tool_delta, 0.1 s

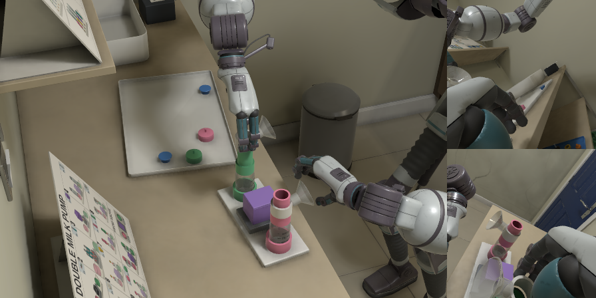R 39 1014 1278, 1 100 -2, 11 -2 -99, 39, tips 21 29 153, 34 89 155, 9 88 154. L 209 1172 1273, -36 81 45, 52 58 -63, 62, tips 22 -16 153, 34 -99 155, 9 -100 155. Base. Camera 1213, -1 64 77, 100 1 0

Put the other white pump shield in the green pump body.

R500500505500500500485t502520496i498490498m500489497 L500500500500500500499t500501500i500500500m500500500 B500500500
